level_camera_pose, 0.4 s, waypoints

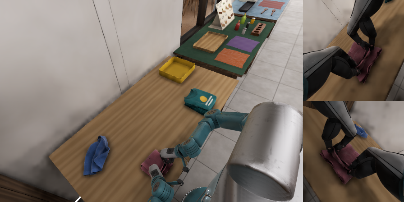R 22 878 317, -5 100 -7, -93 -2 36, 0, tips 15 37 125, 20 50 125, 4 50 125. L -30 880 245, 5 100 7, 47 3 -88, 0, tips 16 -34 125, 21 -49 125, 4 -46 124. Base. Camera 1719, -5 75 66, 100 7 0
R506720329495600493407498536000t500500500i500500500m500500500 L492720311505600507547503412000t500500500i500500500m500500500 B500500500

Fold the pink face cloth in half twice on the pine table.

R508720328t503530486i499480490m501492495 L494721310t502469487i497520490m500507496
